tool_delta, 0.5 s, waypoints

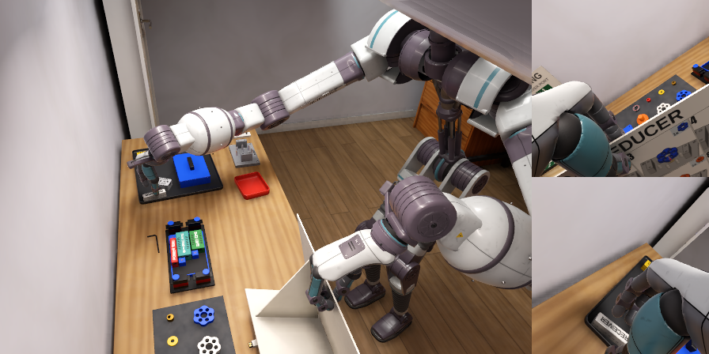R -360 859 1062, 1 100 -1, -56 1 83, 40, tips 22 28 153, 34 88 155, 9 89 154. L 141 647 477, -1 100 0, 97 1 22, 0, tips 21 -47 153, 30 -66 155, 6 -67 154. Base. Camera 943, 2 61 79, 100 -3 0

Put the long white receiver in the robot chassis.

R499530529499501517499t500500500m500500500 L500500499t500490497i500507497m500503498 B500500500
